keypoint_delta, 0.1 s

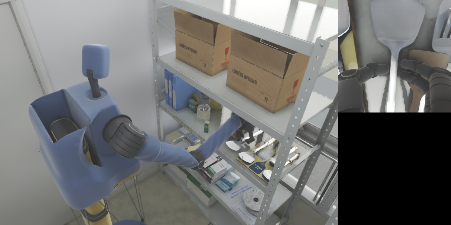R 510 1358 1393, -4 100 0, -55 -2 83, 25, tips 0 -25 158, 15 23 160, -15 23 160. Base. Camera 2371, -2 62 79, 100 3 0

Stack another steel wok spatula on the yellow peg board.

R500500500495500508506500492t500505500i500495500m500495500 B500500500
